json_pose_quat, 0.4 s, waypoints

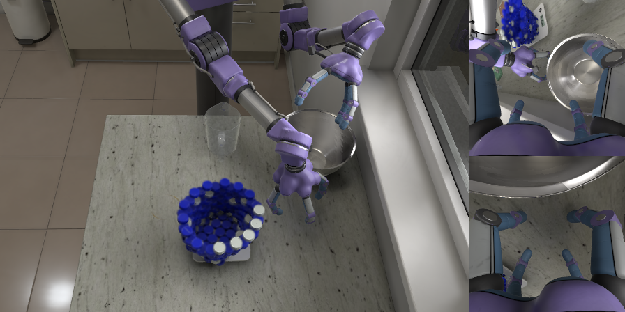R 799 -78 856, 13 15 -98, 99 -12 12, 112, tips 0 -66 179, 66 0 179, 0 65 179, -65 0 179. L 642 59 1060, 30 -63 -72, -95 -12 -30, 180, tips 0 100 179, 100 0 179, 0 -100 179, -99 0 179. Camera 1388 -645 2071, -54 30 -79, 44 90 4
{"right": {"position": [0.799, -0.078, 0.856], "rotation": [0.011, -0.741, -0.664, -0.100], "gripper": 0.112, "thumb": [0.000, -0.066, 0.179], "index": [0.066, 0.000, 0.179], "middle": [0.000, 0.065, 0.179], "ring": [-0.065, 0.000, 0.179]}, "left": {"position": [0.642, 0.059, 1.060], "rotation": [0.124, 0.657, -0.653, 0.354], "gripper": 0.180, "thumb": [0.000, 0.100, 0.179], "index": [0.100, 0.000, 0.179], "middle": [0.000, -0.100, 0.179], "ring": [-0.099, 0.000, 0.179]}}

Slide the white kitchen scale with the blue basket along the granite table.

{"right": {"position": [0.798, -0.079, 0.852], "rotation": [0.011, -0.741, -0.664, -0.101], "gripper": 0.117, "thumb": [0.000, -0.070, 0.179], "index": [0.070, 0.000, 0.179], "middle": [0.000, 0.069, 0.179], "ring": [-0.069, 0.000, 0.179]}, "left": {"gripper": 0.181, "ring": [-0.100, 0.000, 0.179]}}
